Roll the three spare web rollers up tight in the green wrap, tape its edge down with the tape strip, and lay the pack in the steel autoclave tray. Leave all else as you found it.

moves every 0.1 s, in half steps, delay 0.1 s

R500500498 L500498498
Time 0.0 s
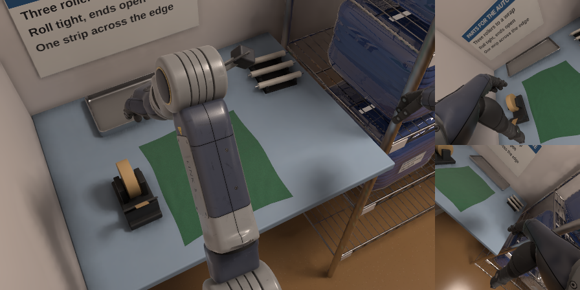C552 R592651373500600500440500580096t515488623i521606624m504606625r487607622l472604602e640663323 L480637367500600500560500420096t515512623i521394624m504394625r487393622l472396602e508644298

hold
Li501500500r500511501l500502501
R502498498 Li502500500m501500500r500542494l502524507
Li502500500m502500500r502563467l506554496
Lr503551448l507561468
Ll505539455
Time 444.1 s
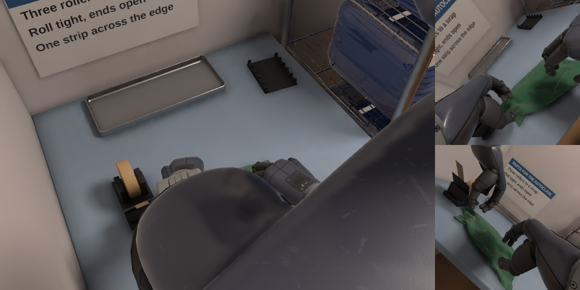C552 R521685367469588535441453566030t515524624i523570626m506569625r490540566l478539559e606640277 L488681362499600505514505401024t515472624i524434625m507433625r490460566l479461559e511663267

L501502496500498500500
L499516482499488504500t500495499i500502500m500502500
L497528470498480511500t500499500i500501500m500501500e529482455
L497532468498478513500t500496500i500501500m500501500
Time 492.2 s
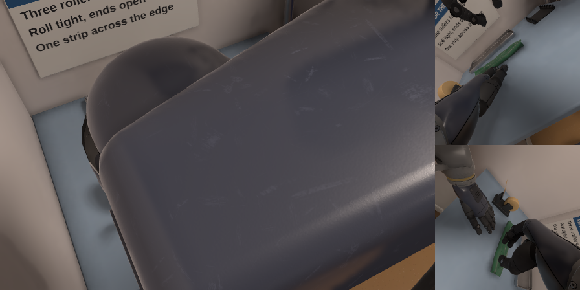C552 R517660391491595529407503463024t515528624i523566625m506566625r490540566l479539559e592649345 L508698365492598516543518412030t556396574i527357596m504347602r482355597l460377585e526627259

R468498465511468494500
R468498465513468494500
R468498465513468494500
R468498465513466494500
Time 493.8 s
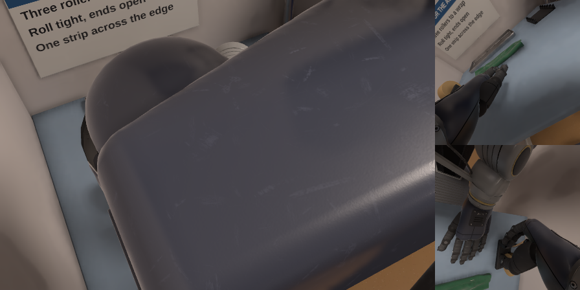C552 R488659362471583547481543412024t515528624i523567625m506566625r490540566l479539559e568644365 L508699365492598516543518412030t556396574i527357596m504347602r482355597l460377585e526627259

R470498467511466494500
R470500467511466494500
R470500467513468494500
R470498467513468494500
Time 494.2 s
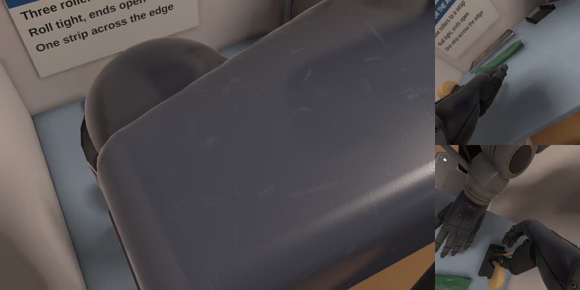C552 R480659353462580547509553416024t515528624i523567625m506566625r490540566l479539559e556639368 L508699365492598516543518412030t556396574i527357596m504347602r482355597l460377585e526627259

R470498467513468494500
R470500469511468494500
R470508477509472494500
R471514487508480497500
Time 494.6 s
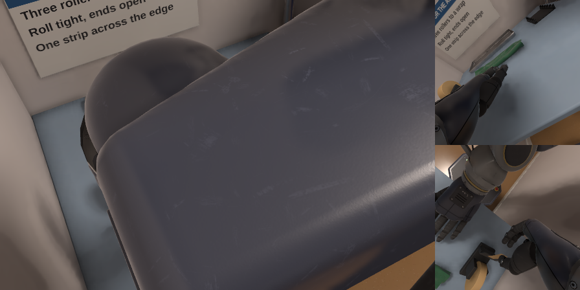C552 R474659347456578545529559425024t515528624i523567625m506566625r490540566l479539559e548634368 L508699365492598516543518412030t556396574i527357596m504347602r482355597l460377585e526627259

R485510494504490497500
hold
hold
R502498500500500502500
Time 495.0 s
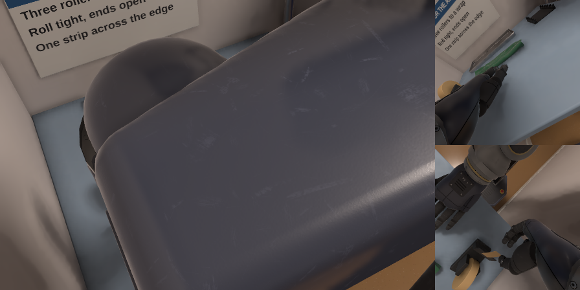C552 R469661345454577543537561430024t515528624i523567625m506566625r490540566l479539559e544632367 L508699365492598516543518412030t556396574i527357596m504347602r482355597l460377585e526627259

hold
R499506504
R490518514
R487524516
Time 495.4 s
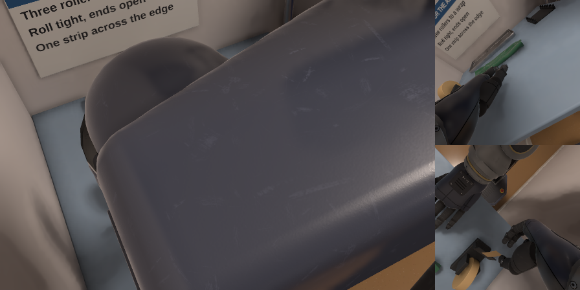C552 R469662346453577544537562430024t515528624i523567625m506566625r490540566l479539559e545632368 L508699364492598516543518412030t556396574i527357596m504347602r482355597l460377585e526627259

R490520512
R491516510
R491514508
R495512505
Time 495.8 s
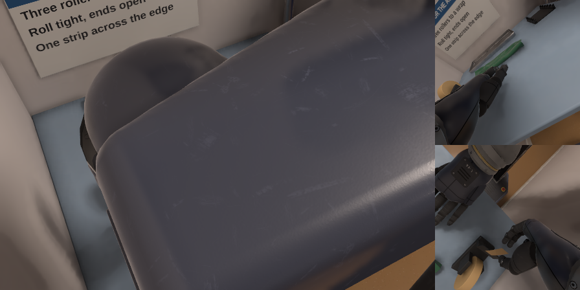C552 R466667349454577544537561430024t515528624i523567625m506566625r490540566l479539559e544632368 L508699365492598516543518412030t556396574i527357596m504347602r482355597l460377585e526627259

hold
hold
Rt500504500i500497500m500496500
Ri500496500m500495500
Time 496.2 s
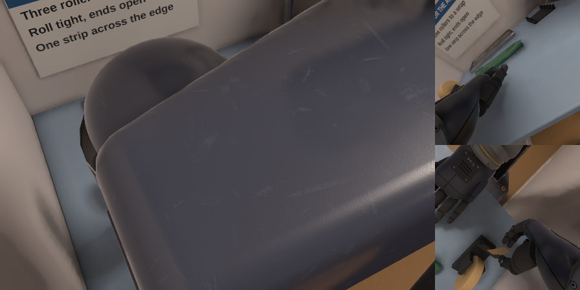C552 R465668350454577544537561430024t515528624i523567625m506566625r490540566l479539559e544632368 L508699365492598516543518412030t556396574i527357596m504347602r482355597l460377585e526627259

Rt500504500i500496500m500495500
Rt500503500i500496500m500495500
Rt500503500i500496500m500495500
Rt500503500i500495500m500494500
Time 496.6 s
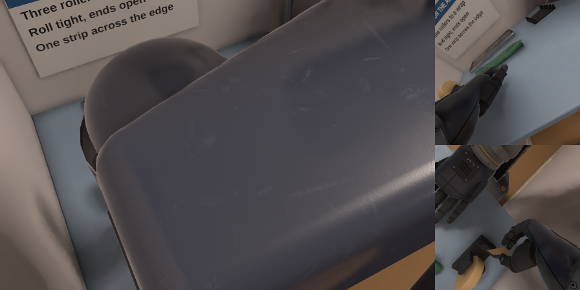C552 R465668350454577544537562430014t515532624i523562625m506561626r490540566l479539559e544632368 L508699365492598516543518412030t556396574i527357596m504347602r482355597l460377585e526627259

Rt500503500i500495500m500494500
Rt500503500i500495500m500494500
Rt500503500i500495500m500495500
Rt500504500i500495500m500494499
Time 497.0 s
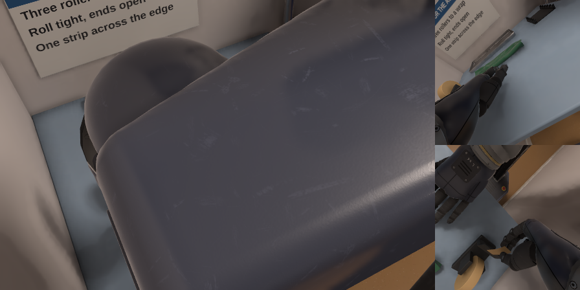C552 R465668350454577544537561430004t515536624i523556625m507553626r490540566l479539559e544632368 L508699365492598516543518412030t556396574i527357596m504347602r482355597l460377585e526627259

R502498500498500498500i500495500m500495500
R499494504486500492500t500504500i500494499
R496490511473500486500t500505500i500495499
R494490515467500483500t500506500
